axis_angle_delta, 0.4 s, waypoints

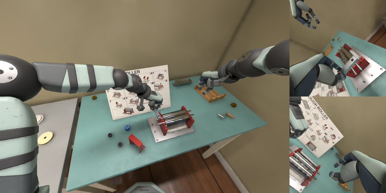R 472 -260 1171, 0 -1 -100, 98 17 0, 7, tips 12 25 104, 13 54 106, 5 36 63, -8 34 55. L 471 -62 1053, -1 -1 -100, -31 95 -1, 3, tips 13 -28 104, 14 -49 105, 6 -38 53, -8 -36 47. Base. Camera 136 -3 1481, 70 -1 -72, -2 -100 0

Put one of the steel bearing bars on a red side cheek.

right position: 0.0 0.0 0.0; gripper: 0.8; index: 0.0 0.0 0.0; middle: 0.0 0.0 0.0; ring: 0.0 0.0 -0.1
left position: -0.4 -5.3 -4.6; rotation: -0.63 -0.07 -0.77 0.4; gripper: 0.0; thumb: 0.1 -1.1 -0.3; index: 0.1 1.0 -0.4; middle: 0.0 0.0 0.0; ring: 0.0 0.1 0.1
base: -0.1 0.1 0.0
